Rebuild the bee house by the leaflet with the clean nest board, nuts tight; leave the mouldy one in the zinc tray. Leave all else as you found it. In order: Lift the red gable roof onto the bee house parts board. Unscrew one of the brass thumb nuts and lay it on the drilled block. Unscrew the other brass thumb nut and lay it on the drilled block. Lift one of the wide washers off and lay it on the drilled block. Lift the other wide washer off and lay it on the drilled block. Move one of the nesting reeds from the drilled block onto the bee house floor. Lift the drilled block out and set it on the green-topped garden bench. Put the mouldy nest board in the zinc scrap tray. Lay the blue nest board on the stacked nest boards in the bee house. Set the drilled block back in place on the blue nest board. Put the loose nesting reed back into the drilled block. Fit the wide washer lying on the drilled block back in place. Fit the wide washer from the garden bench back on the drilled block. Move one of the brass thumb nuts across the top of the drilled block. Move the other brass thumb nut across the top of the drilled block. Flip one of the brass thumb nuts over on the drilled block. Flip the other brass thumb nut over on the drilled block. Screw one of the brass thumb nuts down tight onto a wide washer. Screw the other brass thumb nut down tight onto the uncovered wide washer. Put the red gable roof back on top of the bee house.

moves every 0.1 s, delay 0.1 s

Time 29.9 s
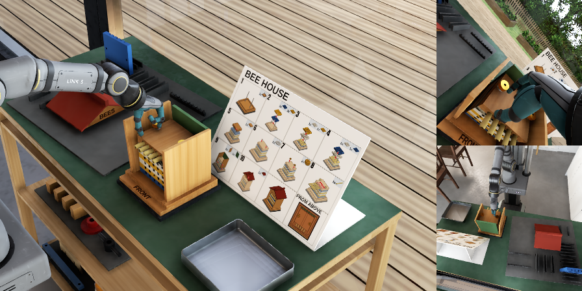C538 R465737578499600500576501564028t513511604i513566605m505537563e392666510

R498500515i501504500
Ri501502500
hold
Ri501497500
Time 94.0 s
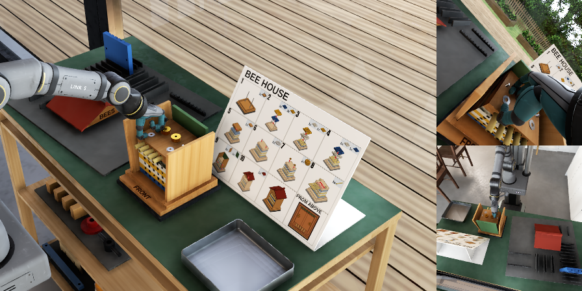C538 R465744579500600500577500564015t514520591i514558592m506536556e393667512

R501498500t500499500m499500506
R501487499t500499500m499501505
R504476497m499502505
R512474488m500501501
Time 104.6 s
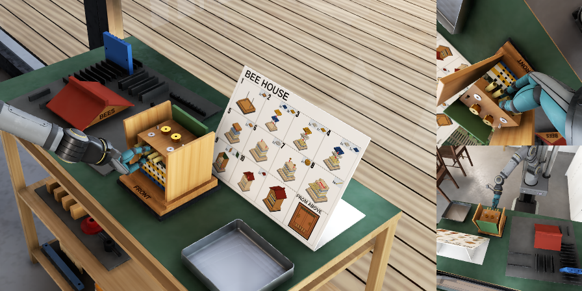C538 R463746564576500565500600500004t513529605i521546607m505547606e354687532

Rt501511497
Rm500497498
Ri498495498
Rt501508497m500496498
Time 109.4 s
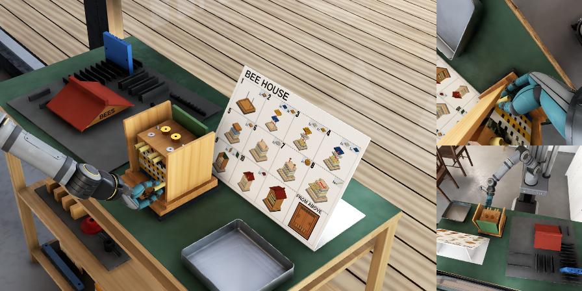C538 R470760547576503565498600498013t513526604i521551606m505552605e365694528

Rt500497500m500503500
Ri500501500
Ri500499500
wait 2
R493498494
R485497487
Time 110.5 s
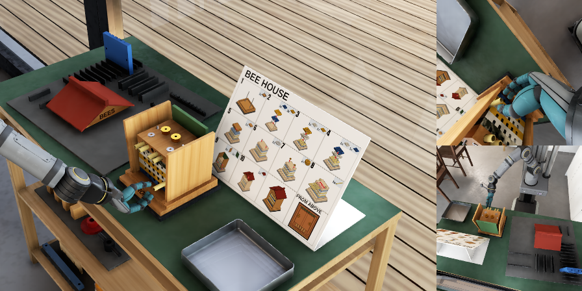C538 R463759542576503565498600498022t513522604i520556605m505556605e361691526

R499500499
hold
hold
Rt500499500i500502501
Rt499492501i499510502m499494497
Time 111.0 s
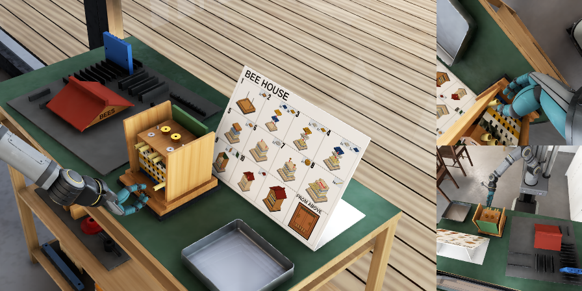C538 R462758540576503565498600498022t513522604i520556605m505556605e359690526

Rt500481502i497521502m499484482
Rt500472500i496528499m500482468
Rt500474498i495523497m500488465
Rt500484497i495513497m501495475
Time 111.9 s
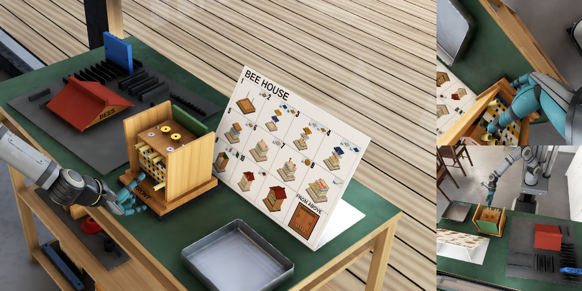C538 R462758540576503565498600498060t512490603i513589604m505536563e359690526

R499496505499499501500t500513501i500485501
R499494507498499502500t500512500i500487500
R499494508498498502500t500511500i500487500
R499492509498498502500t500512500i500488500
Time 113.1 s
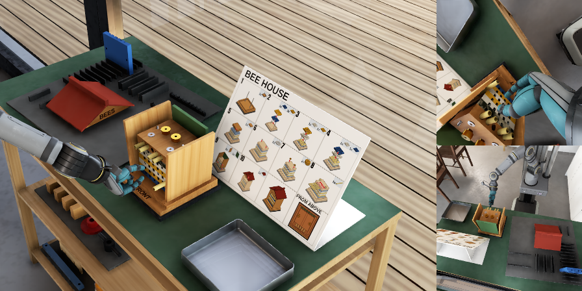C538 R460751549571514569490599490010t513522604i513551605m505536562e356688530

R498488514496498503500t500506499i500498499m500500499
R498489513497498503500t500502500i500502500m500500501
R499490513498498503500i500499500
R499491511498498503500t500504499i500497499m500500499
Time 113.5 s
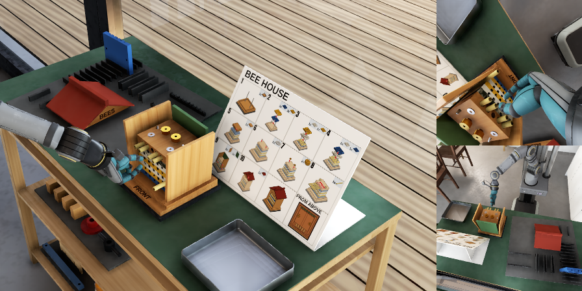C538 R459747555568520571486598485003t513527603i513549604m505537561e355687532

R499492510498498502500t500499501i500502501m500499500
R499493509498498502500t500503500i500498500m500500499
R499494508498498502500t500498501i500504501m500500501
R500494507
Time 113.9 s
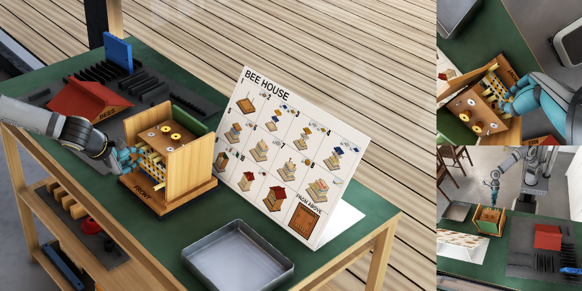C538 R459744558566524572484597482003t513527604i513550605m505536562e354687533

R500496505499499501500
hold
Ri499501500
hold
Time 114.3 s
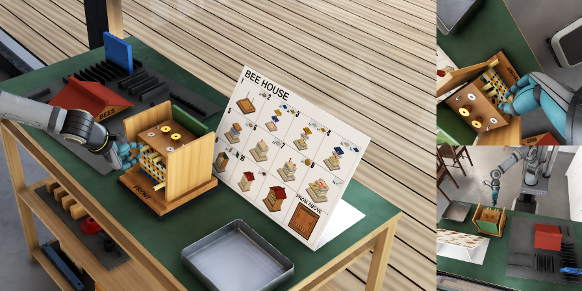C538 R458743560564526572483597481005t513527604i514552605m505537562e354687534

hold
R501499501
R503499502
R505499503
R506499503
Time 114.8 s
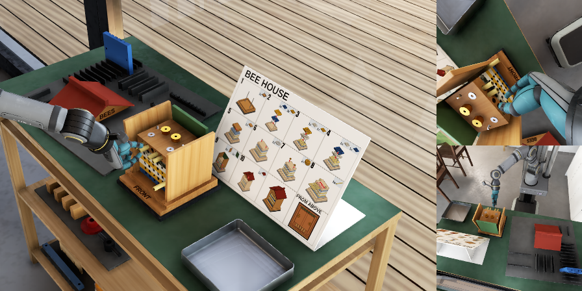C538 R459742561564526572483597481005t513527604i513552605m505537562e355687534

R506499504
R506500504
R506501505
R506500505
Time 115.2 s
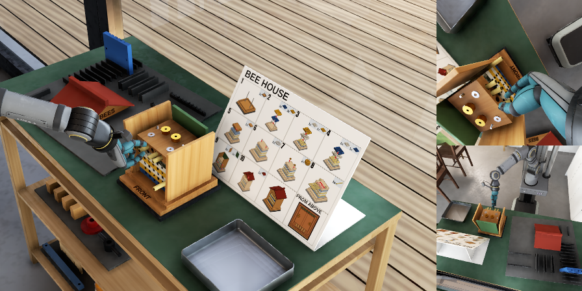C538 R461742562564526572483597481005t513527604i513552605m505537562e356688535

R506499505
R506500505
R506500504
R505500504
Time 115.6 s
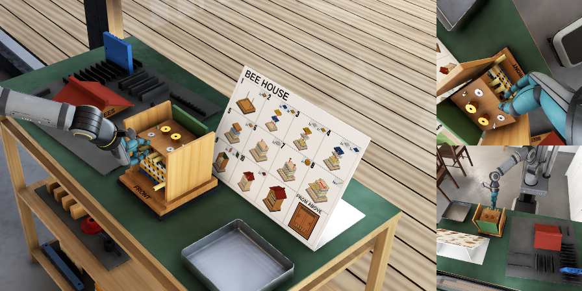C538 R463742564564526572483597481005t513527604i513552605m505537562e358690536

R505500504
R504500504
R504500503
R503499503
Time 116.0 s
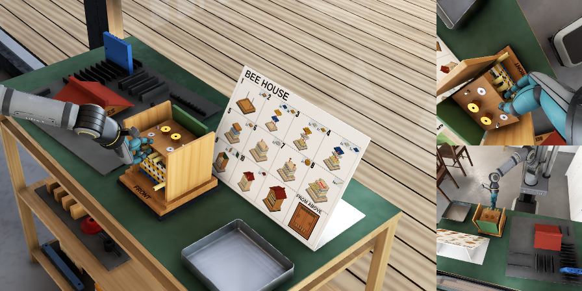C538 R464742565564526572483597481005t513527604i513552605m505537562e360691536

R503499503
R503500503
R504500503
R504501503
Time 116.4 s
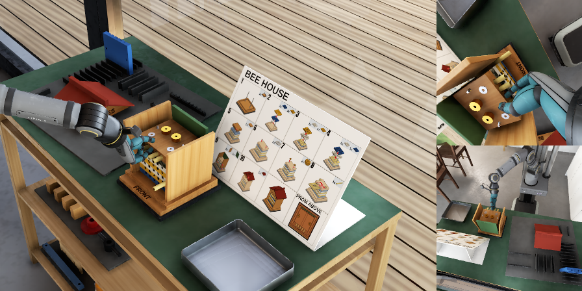C538 R465742566564526572483597481006t513527604i513553605m505537562e361692537

R504500504i500499500
R503500504
R502500503i500498500
hold
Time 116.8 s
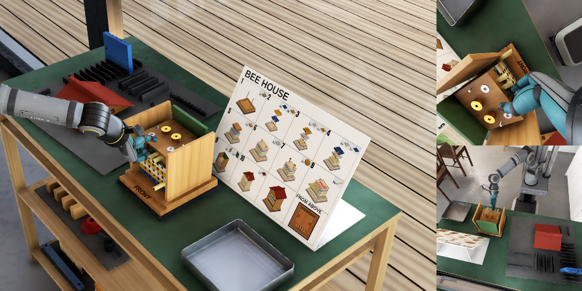C538 R467743567564526572483597481006t513526604i513553605m505537562e362692537

R501500501i500498500
Ri500498500
hold
Rt500501500i500498500
R500501500t500505500i500499500
R500502500
R500502500t500505500
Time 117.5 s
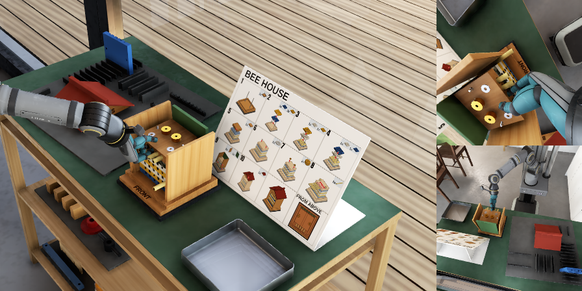C538 R467743567564526572483597481003t513529605i513552606m505537562e362693537

R500502500t500505500
Rt500504500
Rt500505500i500501500
Rt500503499i501495499
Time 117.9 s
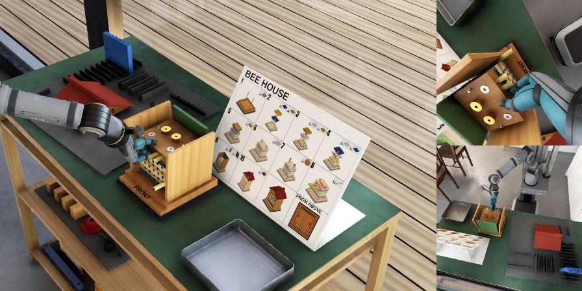C538 R467743567564526572483597481000t513533605i513550605m505537562e362693537

Rt501513495i502486495m500500498
Rt502522489i504477490m500500497
Rt503525487i505476488
Rt503525487i505475488m500500497
Ri505475487
R500500500501500499500m500500497
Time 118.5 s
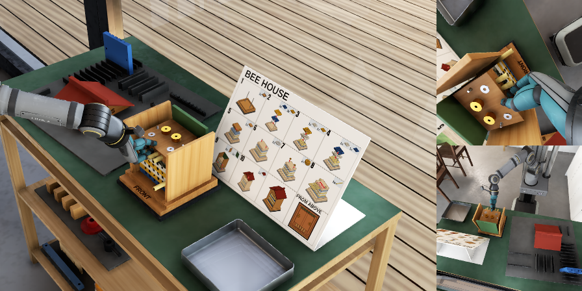C538 R467743567564526572483597481000t513536604i513548605m505537559e362693537

R500500500503500496500
R500500499505500494500
R500500499506500493500m500500498
R500500499506500493500
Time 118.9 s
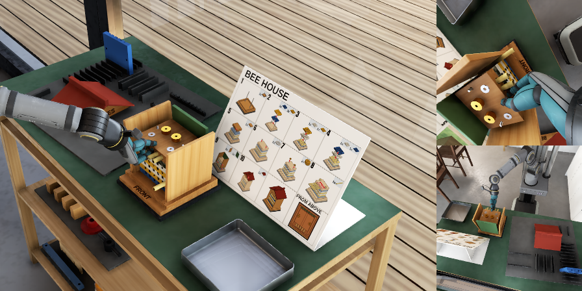C538 R467743567565520573487598485000t513536604i513548605m505537557e361692536

R500500499506500492500
R500500500505500494500m500500498
hold
hold
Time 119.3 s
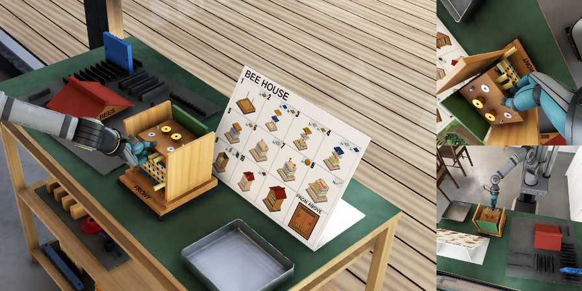C538 R467743567566510574495599491000t513536604i513548605m505537555e360691534

R500499500m500501498
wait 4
R500499500
hold
hold
R499497500
R499495499
R499493499
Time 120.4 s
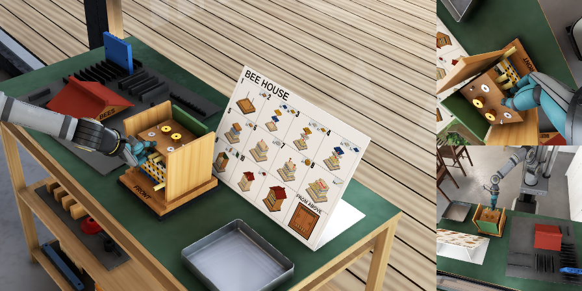C538 R467743567566509574495600491000t513536604i513548605m505538552e360690534

R500494500
R500495500
hold
hold
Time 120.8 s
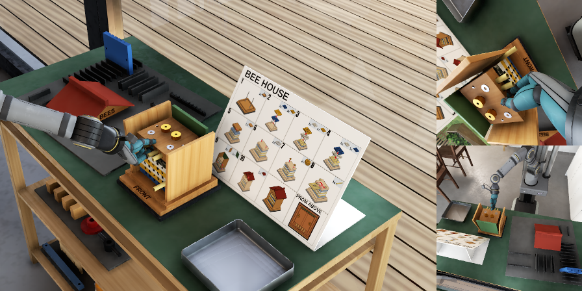C538 R466741567566510574495600491000t513536604i513548605m505538552e359690534

hold
R500496500
R500493500
R500491500
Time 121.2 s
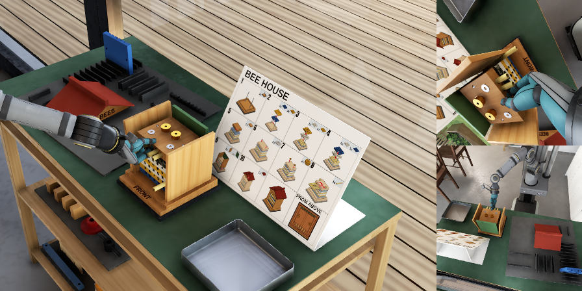C538 R466741567566510574495600492000t513536604i513548605m505538552e359690534

R500491500
R500493500
hold
hold
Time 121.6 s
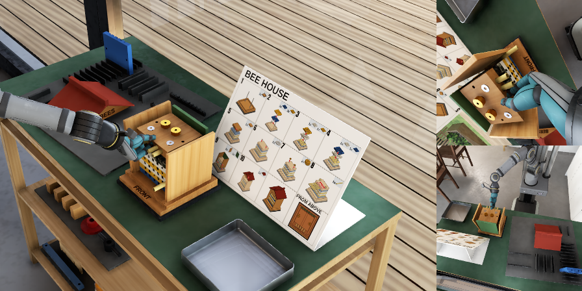C538 R466738567566510574495600491000t513536604i513548605m505538552e358690534

hold
R500496500
R500493499
R500491499
R500491499
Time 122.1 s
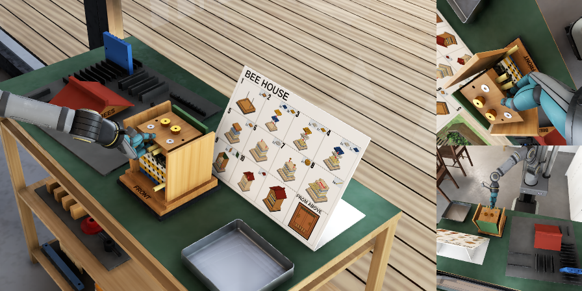C538 R466737567566509574495600491000t513536604i513548605m505538552e358689534

R500491500
R500490500
R500490500
R500491500
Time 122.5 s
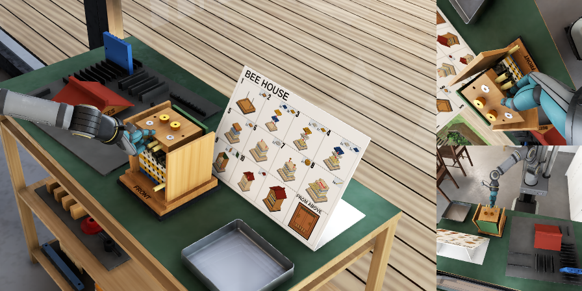C538 R466734567566510574495600491000t513536604i513548605m505538552e357689534

R500494500
hold
hold
hold
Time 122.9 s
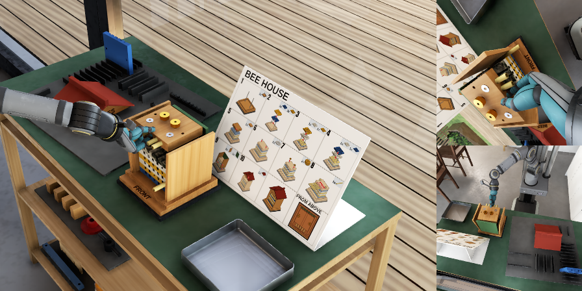C538 R466732567566510574495600491000t513536604i513548605m505538552e357689534

R498485501502500499500
R496473504505499498500
R488470519
R480480535504498499500
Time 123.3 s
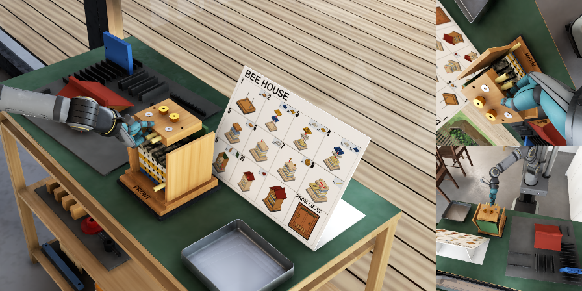C538 R465727568566507575496600494000t513536604i513548605m505538552e356688534

R474490550502497499500
R471495554501496500500
R471497556500496500500
R470499556500496500500
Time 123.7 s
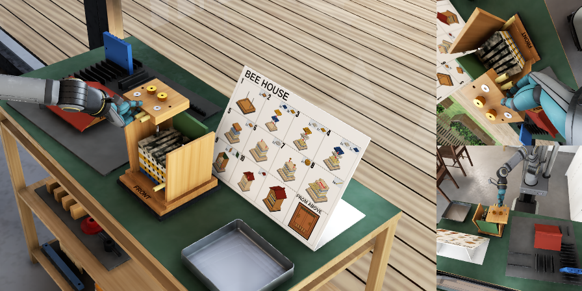C538 R456723584564505577497600496000t513536604i513548605m505538552e350685536

R471503556500497500500
R472511552500497500500
R477526543
R482541533500498500500
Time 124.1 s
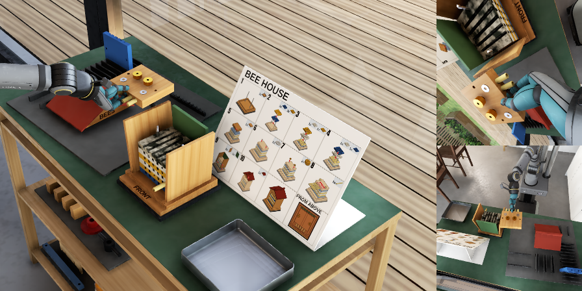C538 R446725604560505579497600496000t513536604i513548605m505538552e345684539

R488552522
R491557516
R493559512
R494559510
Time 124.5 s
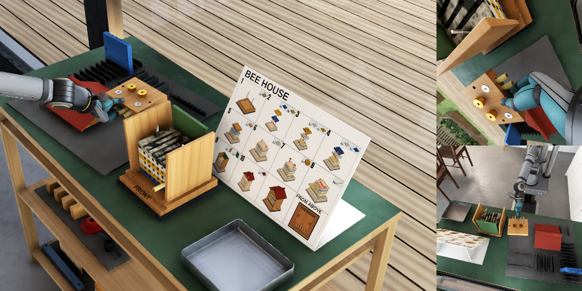C538 R442743612559505580497600496000t513536604i513548605m505538552e348685542

R494556510e526515500
R494551509498500502500e526516499
R496541507495500504500e517514509
R498530505492500506500
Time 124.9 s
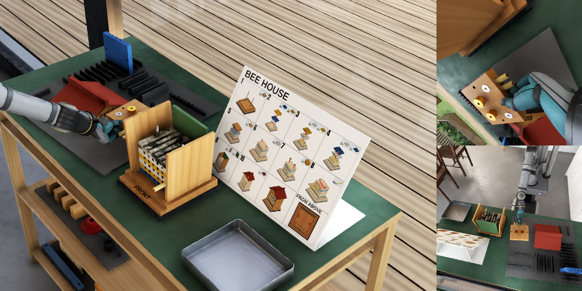C538 R440763616559507580496600494000t513536604i513548605m505538552e356690543

R500521503491500507500
R501516501491500507500
R501513500492500506500
R500511500493500505500
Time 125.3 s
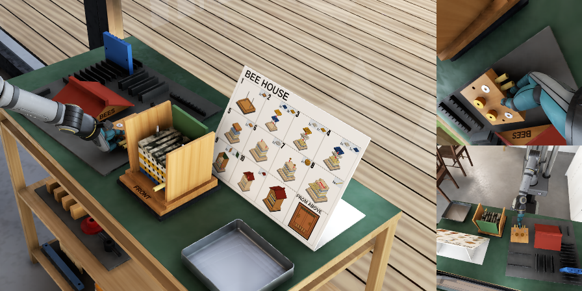C538 R440772617558520579487598484000t513536604i513548605m505538552e357694550

R500508500
hold
hold
R501501500494500504500t503521490i504477489
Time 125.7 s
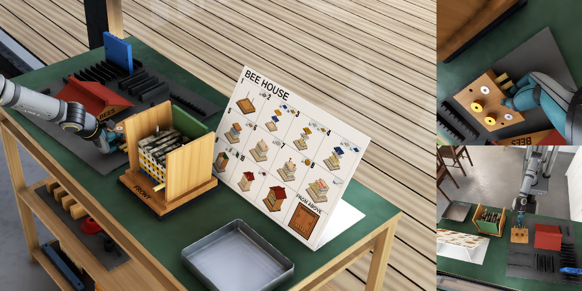C538 R439774617557526578484597479000t513536604i513548605m505538552e357695554

R501500500489500508500t503516493i504481492
R501499500484500511500t502513495i503485494
R502499500484500512500t502511496i503487495
R502499500483500512500t502510496i502489495
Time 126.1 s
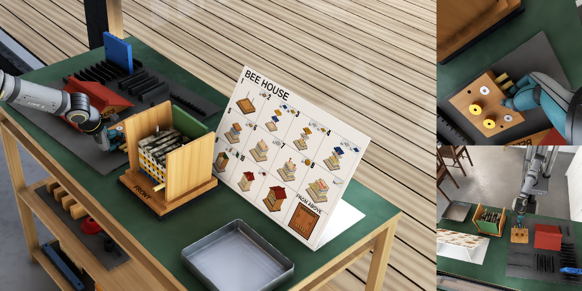C538 R439774617554540574476592468000t513535604i514548606m505538552e355697559

R502499500484501512500t501508497i500489496
R501499501483501512500i500490496
R500499501484501512500t501506498i501492497
R500500501488500509500t501502499i501497499
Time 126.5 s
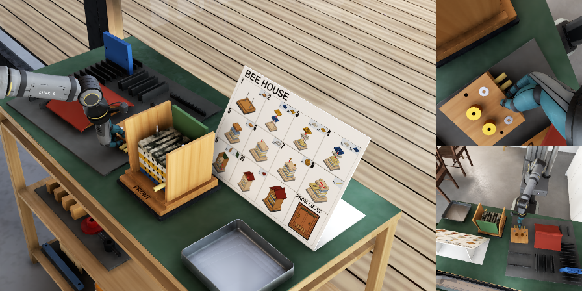C538 R440773616548561563464579451000t513534604i513550606m505538552e357704565

R500500501t501500500i501499500
R500499501t500499500i501500500
R499498500t500499500i500501499
R497496497502500499500t500498500i500501499
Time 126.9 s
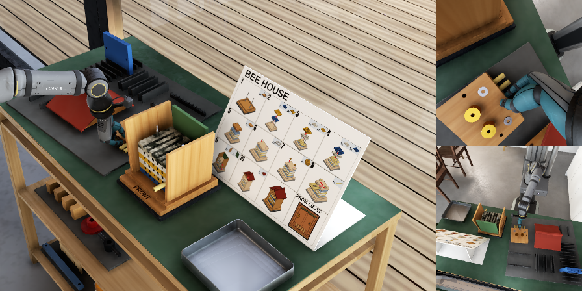C538 R439773617544568558459573445000t514533604i514552606m505538552e360709568

R493494493503500498500t500492500i500504499m500500502
R493495493503500498500t499490500i499506500m500499505
R496497495t499492500i499504500m500498506
Rt499496500i499500500m500499506
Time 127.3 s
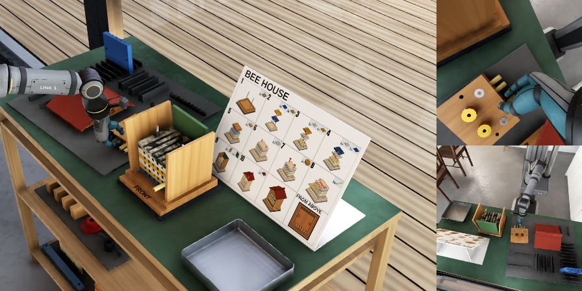C538 R437772615545566560461575447009t513525604i514557605m505537555e357705566

Rm500500505
Rm500500502
Rm500500502
Rm500500502
hold
R500500499
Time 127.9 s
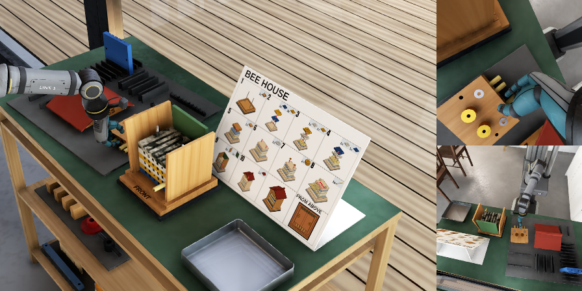C538 R437772615545566560461575447011t513523604i513556605m505536562e357704566

hold
hold
R500500500
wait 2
R494493491505498497500
R486487481510498495500t500497500i500503500
R479480468517503496500t500494500i500506500
R477480459522510501500
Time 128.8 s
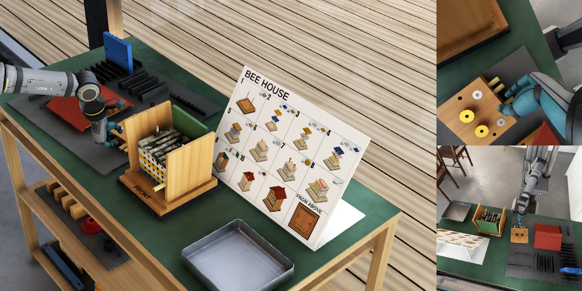C538 R436770612546561564464579450011t513522604i513556605m505537562e354699563

R477481452527518508500
R477482447530523513500
R479482446532526516500
R484482447532527517500
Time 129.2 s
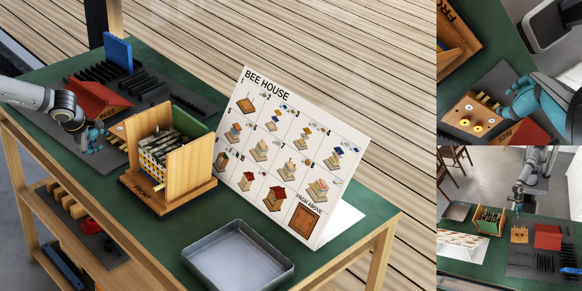C538 R428763597556544571453587483019t513517604i513561605m505537562e345686546

R494483453531527516500
R507486459530525515500
R523489467528524514500
R537492474527522513500
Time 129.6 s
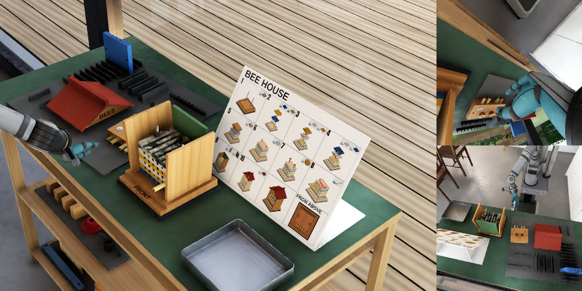C538 R425756580571530564440573533020t513517604i513562605m505537562e340681535

R550494480525521513500
R557495483524520512500
R554496486522518510500
R545497489518515508500
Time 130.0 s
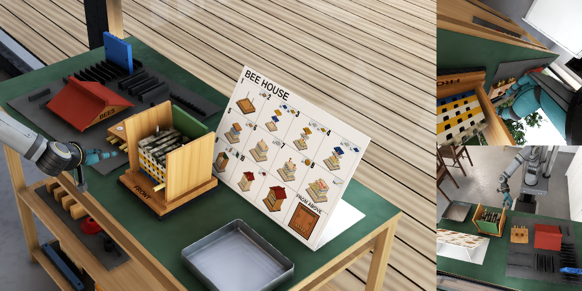C538 R440754571582524552443548567020t513517604i513562605m505537562e351686537

R528498493511510505500
hold
hold
hold
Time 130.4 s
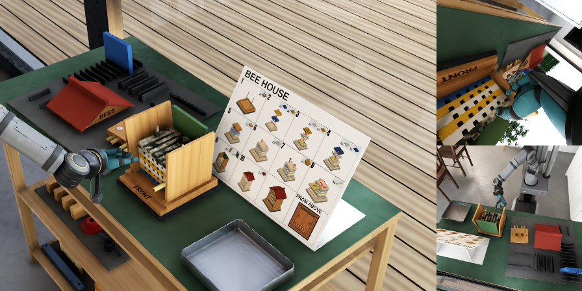C538 R453753568587523544451531581020t513517604i513562605m505537562e359691537

hold
hold
R500500501
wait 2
R507500507
R513500513
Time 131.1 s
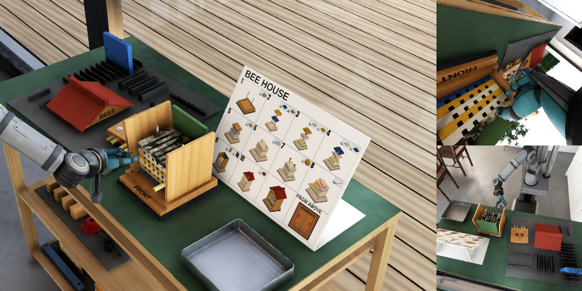C538 R453753568587523544451531581020t513517604i513562605m505537562e359690537

R514500514
R509500508
R505499503
hold
